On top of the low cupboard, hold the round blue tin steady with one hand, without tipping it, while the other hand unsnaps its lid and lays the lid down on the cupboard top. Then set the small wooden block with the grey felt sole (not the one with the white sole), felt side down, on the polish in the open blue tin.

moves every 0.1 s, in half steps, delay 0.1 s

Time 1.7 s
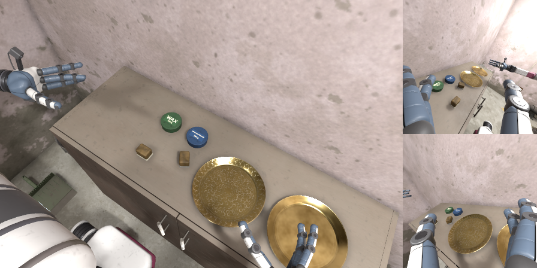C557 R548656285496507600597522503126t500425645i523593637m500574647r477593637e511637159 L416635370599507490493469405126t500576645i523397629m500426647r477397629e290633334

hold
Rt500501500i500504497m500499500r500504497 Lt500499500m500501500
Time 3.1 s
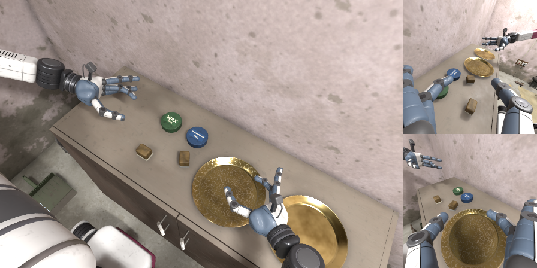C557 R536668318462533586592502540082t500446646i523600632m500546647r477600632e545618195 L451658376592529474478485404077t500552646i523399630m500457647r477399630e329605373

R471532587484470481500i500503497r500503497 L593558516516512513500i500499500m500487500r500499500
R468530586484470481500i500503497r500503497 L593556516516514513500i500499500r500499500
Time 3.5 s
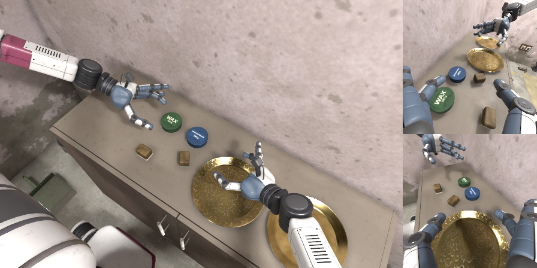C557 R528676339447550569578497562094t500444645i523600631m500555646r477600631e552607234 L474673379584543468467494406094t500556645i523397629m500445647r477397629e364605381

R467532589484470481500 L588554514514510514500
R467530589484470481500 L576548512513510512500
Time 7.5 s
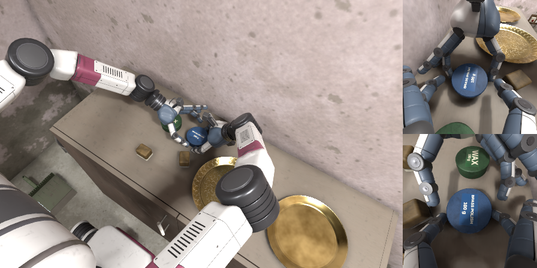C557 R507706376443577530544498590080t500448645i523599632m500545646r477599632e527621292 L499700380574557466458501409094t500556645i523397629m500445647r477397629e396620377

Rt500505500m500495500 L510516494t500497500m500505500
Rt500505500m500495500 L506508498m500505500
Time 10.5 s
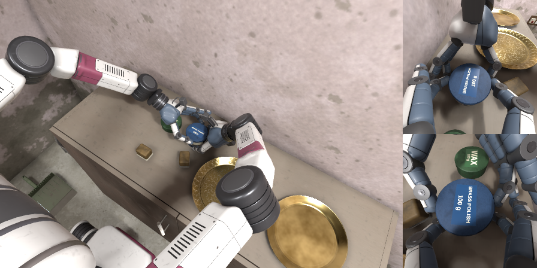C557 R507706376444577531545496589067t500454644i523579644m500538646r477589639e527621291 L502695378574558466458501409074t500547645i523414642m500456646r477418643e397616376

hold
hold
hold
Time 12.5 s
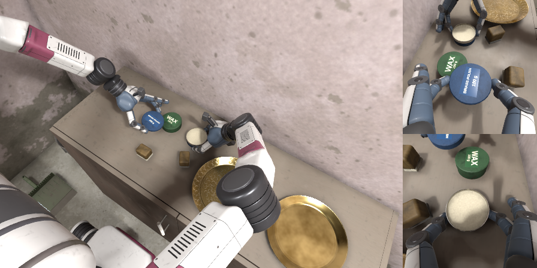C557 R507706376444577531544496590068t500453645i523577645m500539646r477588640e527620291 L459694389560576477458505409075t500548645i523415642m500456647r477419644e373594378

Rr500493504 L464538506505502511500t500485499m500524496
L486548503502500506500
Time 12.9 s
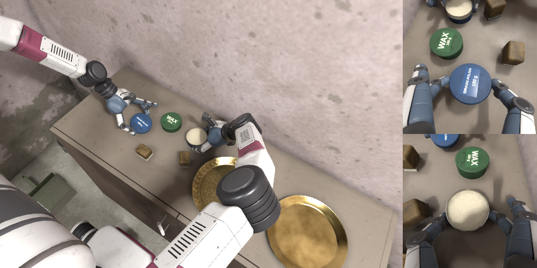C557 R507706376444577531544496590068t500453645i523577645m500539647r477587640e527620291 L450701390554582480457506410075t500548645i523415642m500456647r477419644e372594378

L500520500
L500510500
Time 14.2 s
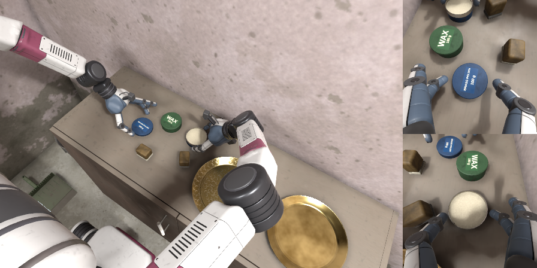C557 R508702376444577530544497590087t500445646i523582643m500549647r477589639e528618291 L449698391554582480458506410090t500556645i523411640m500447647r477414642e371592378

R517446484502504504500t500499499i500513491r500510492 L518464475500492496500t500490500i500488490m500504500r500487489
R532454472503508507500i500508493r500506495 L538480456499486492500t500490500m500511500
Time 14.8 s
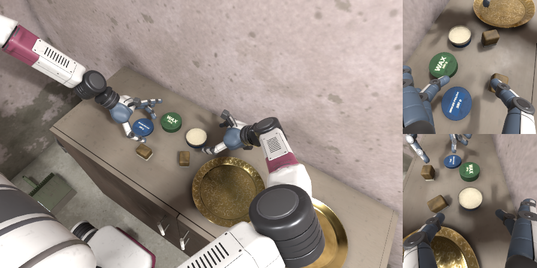C557 R520687365442570541556498583098t500442645i523597634m500557647r477602630e538606276 L462690376564576491475510404079t500550645i523398629m500453647r477403634e371586376

R563470438508520514500i500504496 L571492419500474485500t500498500
R548476453505514511500i500504496 L566500428501478487500t500499500m500504500
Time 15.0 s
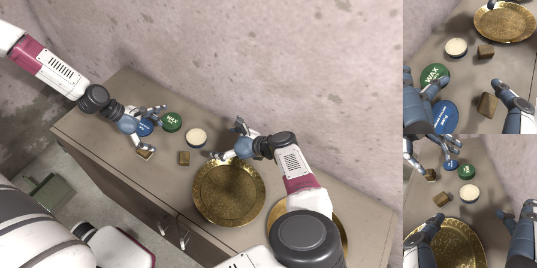C557 R527683358442566549563498577098t500442645i523599633m500557647r477602630e544605265 L470689367569572497485511402079t500551645i523398629m500454647r477402634e373590377

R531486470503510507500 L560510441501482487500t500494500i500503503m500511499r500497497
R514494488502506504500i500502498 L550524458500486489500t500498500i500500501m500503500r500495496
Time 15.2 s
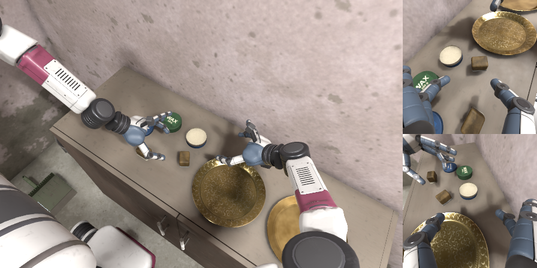C557 R532680353442563553567499574098t500442645i523599633m500557647r477602630e547604257 L477689359572570503493512401077t500550645i523398629m500455647r477402634e378594378

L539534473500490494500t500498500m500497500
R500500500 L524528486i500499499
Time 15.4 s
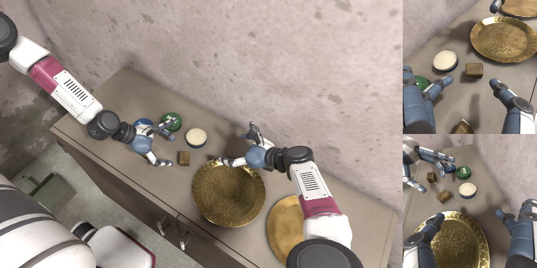C557 R533680352443562554568500573098t500442645i523598633m500557647r477602630e548605254 L482692355574567507498512401070t500547645i523398630m500460646r477402633e383601379

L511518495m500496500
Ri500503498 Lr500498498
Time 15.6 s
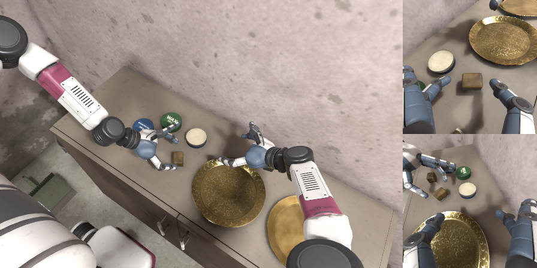C557 R533680352443562554568500573098t500442645i523597634m500557647r477602630e548604254 L484695354574567508499512401075t500547645i523399631m500455647r477399630e386606379

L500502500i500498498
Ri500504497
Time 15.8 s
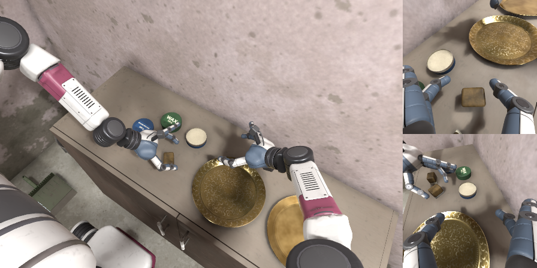C557 R533680352443562554568500573098t500442645i523599633m500557647r477602630e548604254 L484696354574567508499512401075t500547645i523399631m500455647r477399631e386606379

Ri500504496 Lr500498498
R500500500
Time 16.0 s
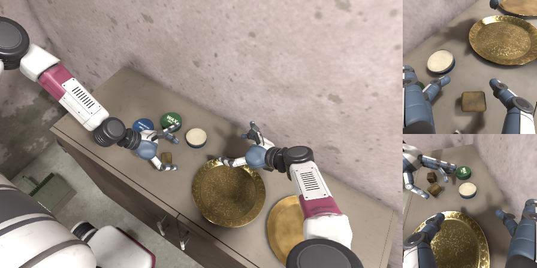C557 R533680352443562554568500573098t500442645i523600631m500557647r477602630e548604254 L484696354574567508499512401075t500547645i523399631m500455647r477400631e386606379

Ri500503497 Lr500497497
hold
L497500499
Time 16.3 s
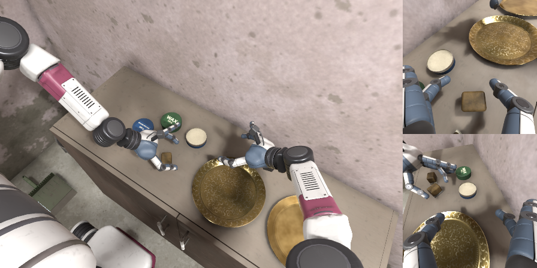C557 R533680352443562554568500573098t500442645i523599632m500557647r477602630e548604254 L484696354574567508499512401075t500547645i523399631m500455647r477399631e386606379

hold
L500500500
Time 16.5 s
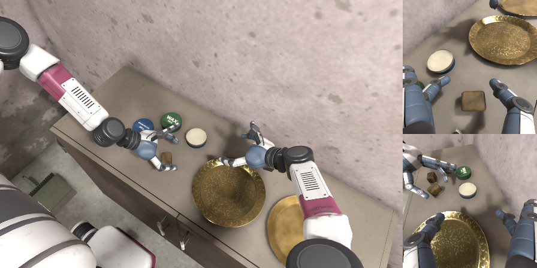C557 R533680352443562554568500573098t500442645i523600631m500557647r477602630e548604254 L484695354574567508499512401075t500547645i523399631m500455647r477399631e386606379

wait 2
L496504500498498501500t500496500i500498498m500505500r500498498
L488508498497496503500
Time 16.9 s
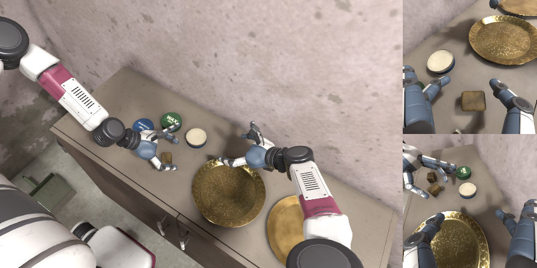C557 R533680352443562554568500573098t500442645i523600631m500557647r477602630e548604254 L484696354574567508499512401075t500547645i523399631m500455647r477400631e386607379

L479516496495494504500t500496500m500505500
L472522496496494506500t500496500m500505500
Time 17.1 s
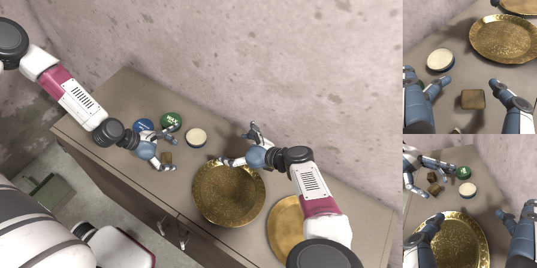C557 R533680352443562554568500573098t500442645i523600631m500557647r477602630e548604254 L483696354573567508500511401070t500545645i523399631m500458647r477400632e386607379

L470524495494494507500t500495500m500505500
L474522495494494507500m500505500
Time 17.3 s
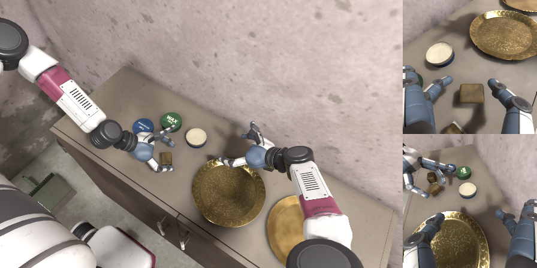C557 R533680352443562554568500573098t500442645i523600631m500557647r477602630e548605254 L480699354572569508502510400066t500544645i523400631m500460647r477400632e385608379

L483514496498494505500t500495500m500505500
L491508499499498503500t500495500m500505500
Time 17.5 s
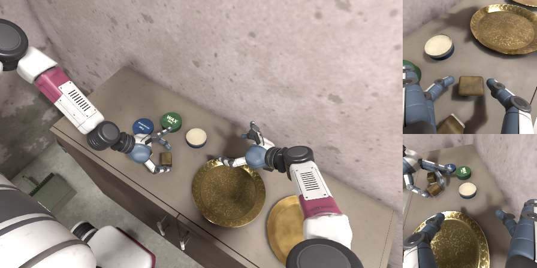C557 R533680352443562554568500573098t500442645i523600631m500557647r477602630e548605254 L477701353570571508505507400060t500541645i523400631m500463647r477400632e384608380

L497502499t500495500m500505500
Lt500495500m500505500
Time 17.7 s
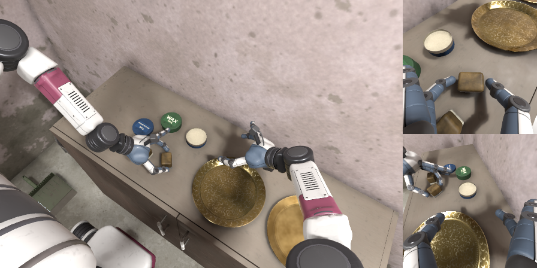C557 R533680352443562554568500573098t500442645i523600631m500557647r477602630e548604254 L476702353569572509506507400054t500538645i523400631m500466647r477400632e384609380

L500500500t500495500m500505500
Lt500495500m500505500
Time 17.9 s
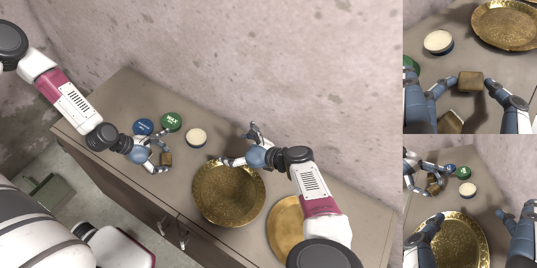C557 R533680352443562554568500573098t500442645i523600631m500557647r477602630e548604254 L476702353569572509505507400050t500536645i523400631m500468647r477400632e384609380

Lt500495500m500505500
Lt500497499i500498498m500505499
Lt500492498i500501500m500514496r500500499
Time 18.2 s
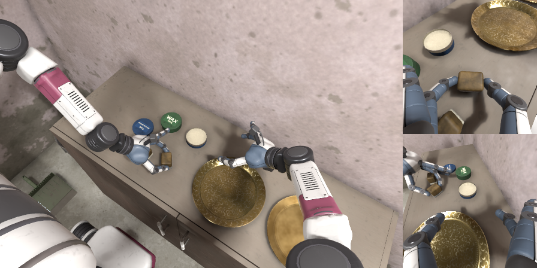C557 R533680352443562554568500573098t500442645i523600631m500557647r477602630e548604254 L476702353569572509505507400045t500533645i523400631m500471647r477400632e384609380

Lt500486497i500504503m500522493r500503502
Lt500485496i500506505m500523492r500506504
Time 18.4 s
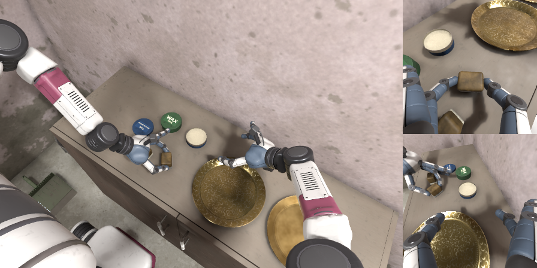C557 R533680352443562554568500573098t500442645i523600631m500557647r477602630e548604254 L476702353569572509505507400044t500533645i523402633m500472646r477402633e384609380

Lt500484496i500505504m500523493r500505504
L500498500i500503502r500503502
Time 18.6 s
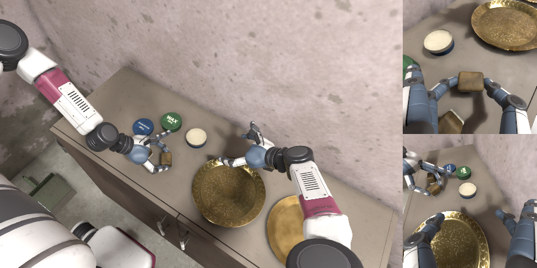C557 R533680352443562554568500573098t500442645i523600631m500557647r477602630e548604254 L476702353569572509505507400042t500532645i523407637m500472646r477409639e384609380

L500490500i500503502r500501501
L500476500r500501501
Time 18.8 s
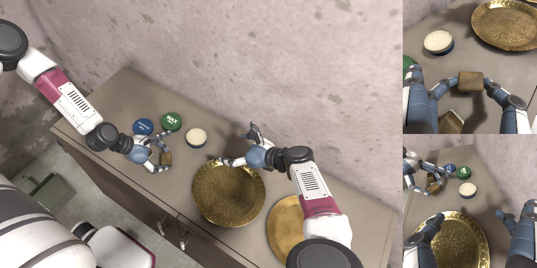C557 R533680352443562554568500573098t500442645i523600631m500557647r477602630e548605254 L476702353569572509505507400042t500532645i523409639m500472646r477410639e384608380

L500456500i500503502r500502501
L503442503
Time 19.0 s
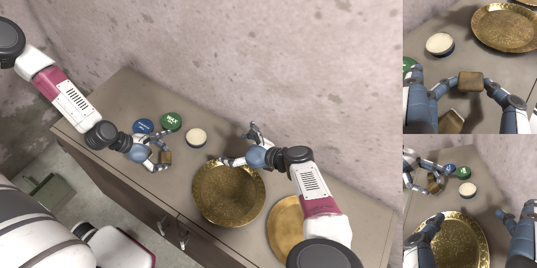C557 R533680352443562554568500573098t500442645i523600631m500557647r477602630e548605254 L476698353569572509505507400042t500532645i523410639m500472646r477410639e384606380

L512446514e497448488
L523458530500502500500e502456488
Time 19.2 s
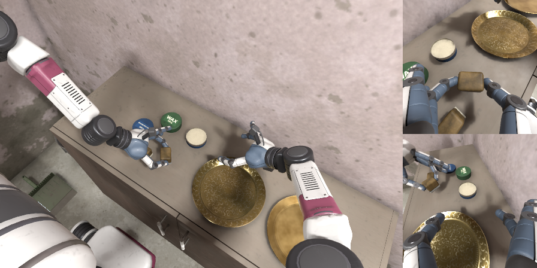C557 R533680352443562554568500573098t500442645i523600631m500557647r477602630e548604254 L476692353569572509505507400042t500532645i523412640m500472646r477415642e383600379

L537478550500504500500e516466487
L549494562500506500500e528482489
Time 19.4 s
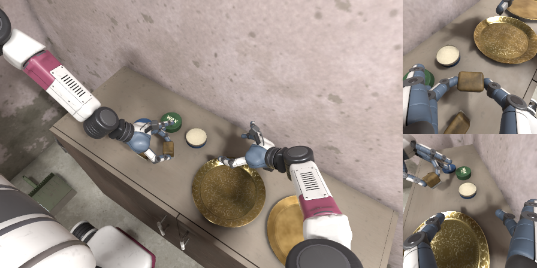C557 R533680352443562554568500573098t500442645i523600631m500557647r477602630e548604254 L479688357569572508504507400042t500532645i523412641m500472646r477416643e383595377

L546498559500506500500
L533502545
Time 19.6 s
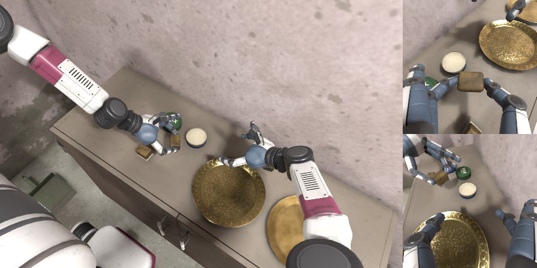C557 R533680352443562554568500573098t500442645i523600631m500557647r477602630e548604254 L485688364569572506502507400042t500532645i523412641m500472646r477417643e386593376

L519498525
L506500509
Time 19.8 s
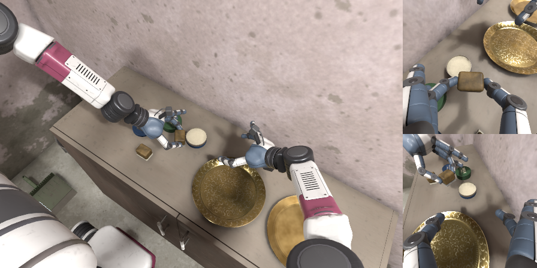C557 R533680352443562554568500573098t500442645i523600631m500557647r477602630e548605254 L488688368569572506501507400042t500532645i523412641m500472646r477417643e389592375

L501500502
hold
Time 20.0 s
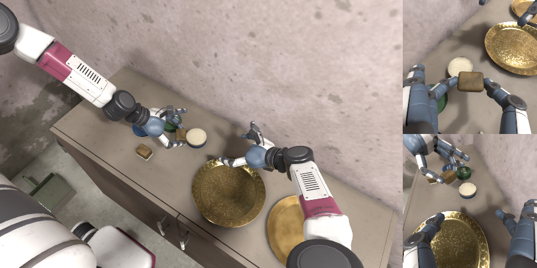C557 R533680352443562554568500573098t500442645i523600631m500557647r477602630e548605254 L488688369569572506501507400042t500532645i523412641m500472646r477417643e390592375

hold
hold
L509502505
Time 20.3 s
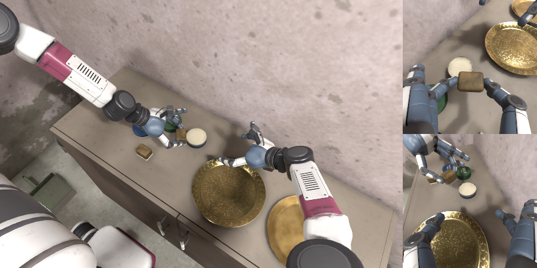C557 R533680352443562554568500573098t500442645i523600631m500557647r477602630e548605254 L488688369569572506501507400042t500532645i523412641m500472646r477417643e390592375

L521506513
L537510526
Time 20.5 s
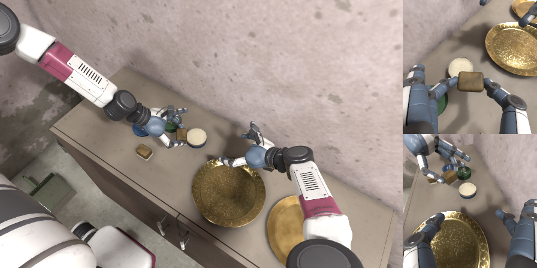C557 R533680352443562554568500573098t500442645i523600631m500557647r477602630e548605254 L490689370569572506501507400042t500532645i523412641m500472646r477417643e392593374

L548512532
L550512532
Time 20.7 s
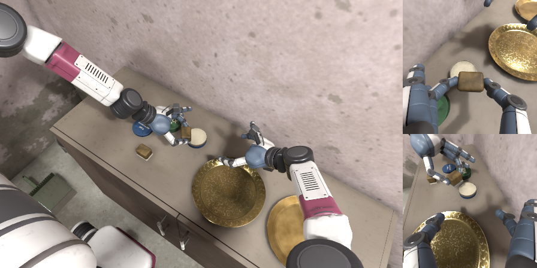C557 R533680352443562554568500573098t500442645i523600631m500557647r477602630e548605254 L494690373569572506501507400042t500532645i523412641m500472646r477417643e394593374

L542514528
L527516519
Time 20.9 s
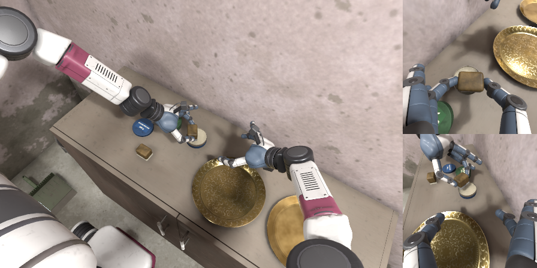C557 R533680352443562554568500573098t500442645i523600631m500557647r477602630e548605254 L500691377569572506501507400042t500532645i523412641m500472646r477417643e401595371

L513522510
L503526503
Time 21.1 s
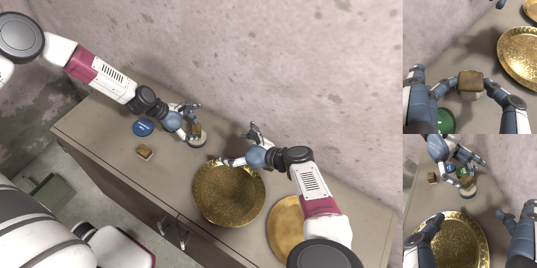C557 R533680352443562554568500573098t500442645i523600631m500557647r477602630e548605254 L501693378569572506501507400042t500532645i523412641m500472646r477417643e403596371

L501524502
L500516500
